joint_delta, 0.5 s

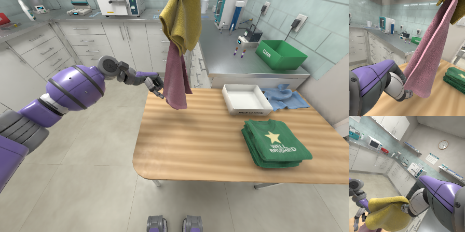R joints 139 38 -74 98 83 -70 34, 550 -38 1291, 26 16 -95, 80 51 31, 1, tips 17 36 124, 16 58 125, 7 45 62, -10 43 56. L joints 83 40 -57 84 102 -55 11, 555 47 967, -35 -61 -71, -87 49 0, 5, tips 15 -32 124, 16 -62 125, 6 -43 74, -10 -40 66. Torso joints 433. Base. Head 0 52. Camera 161 0 1309, 62 0 -78, 0 -100 0

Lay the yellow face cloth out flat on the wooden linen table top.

R500500500500500500500499t501517494i503482493m500500500r500499501 L502495500493499499499495t500491500i501510500m500500500r500500501 B500500500
